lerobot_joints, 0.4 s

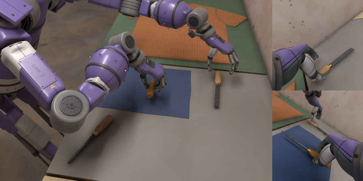R joints 84 32 -69 119 32 -85 70, 489 -13 880, -1 12 -99, 99 13 0, 18, tips 16 28 124, 21 62 126, 4 61 124, -13 58 122. L joints 96 23 -59 53 60 -47 10, 742 129 889, 11 -15 -98, -95 26 -15, 64, tips 15 -7 125, 21 -86 126, 4 -86 125, -12 -87 122. Torso joints 401. Base. Camera 567 -829 1508, -13 77 -62, 98 17 1
{"right_j1.pos": 83.6, "right_j2.pos": 32.1, "right_j3.pos": -68.6, "right_j4.pos": 119.1, "right_j5.pos": 31.7, "right_j6.pos": -85.2, "right_j7.pos": 69.9, "right_grip.pos": 19, "right_thumb_x.pos": 15.6, "right_thumb_y.pos": 28.2, "right_thumb_z.pos": 124.4, "right_index_x.pos": 20.7, "right_index_y.pos": 61.6, "right_index_z.pos": 125.8, "right_middle_x.pos": 4.4, "right_middle_y.pos": 60.5, "right_middle_z.pos": 124.5, "right_ring_x.pos": -12.5, "right_ring_y.pos": 57.6, "right_ring_z.pos": 121.8, "left_j1.pos": 95.8, "left_j2.pos": 23.1, "left_j3.pos": -59.4, "left_j4.pos": 53.0, "left_j5.pos": 60.3, "left_j6.pos": -47.2, "left_j7.pos": 10.0, "left_grip.pos": 67, "left_thumb_x.pos": 15.1, "left_thumb_y.pos": -7.1, "left_thumb_z.pos": 124.6, "left_index_x.pos": 21.0, "left_index_y.pos": -86.5, "left_index_z.pos": 125.7, "left_middle_x.pos": 4.1, "left_middle_y.pos": -86.5, "left_middle_z.pos": 125.3, "left_ring_x.pos": -12.4, "left_ring_y.pos": -87.3, "left_ring_z.pos": 121.6, "t1.pos": 400.5, "forward.pos": 0.0, "left.pos": 0.0, "turn_left.pos": 0.0}

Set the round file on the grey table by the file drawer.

{"right_j1.pos": 79.9, "right_j2.pos": 32.2, "right_j3.pos": -70.4, "right_j4.pos": 116.8, "right_j5.pos": 27.7, "right_j6.pos": -81.2, "right_j7.pos": 69.8, "right_grip.pos": 3, "right_thumb_x.pos": 15.8, "right_thumb_y.pos": 49.4, "right_thumb_z.pos": 117.3, "right_index_x.pos": 20.5, "right_index_y.pos": 46.8, "right_index_z.pos": 120.9, "right_middle_x.pos": 4.6, "right_middle_y.pos": 57.6, "right_middle_z.pos": 123.3, "right_ring_x.pos": -12.1, "right_ring_y.pos": 53.7, "right_ring_z.pos": 119.8, "left_j1.pos": 95.8, "left_j2.pos": 23.1, "left_j3.pos": -59.4, "left_j4.pos": 53.1, "left_j5.pos": 60.3, "left_j6.pos": -47.2, "left_j7.pos": 10.1, "left_grip.pos": 67, "left_thumb_x.pos": 15.3, "left_thumb_y.pos": -7.2, "left_thumb_z.pos": 124.6, "left_index_x.pos": 21.0, "left_index_y.pos": -86.7, "left_index_z.pos": 125.7, "left_middle_x.pos": 4.1, "left_middle_y.pos": -86.6, "left_middle_z.pos": 125.3, "left_ring_x.pos": -12.4, "left_ring_y.pos": -87.1, "left_ring_z.pos": 121.6, "t1.pos": 400.6, "forward.pos": -0.2, "left.pos": -0.1, "turn_left.pos": 0.0}
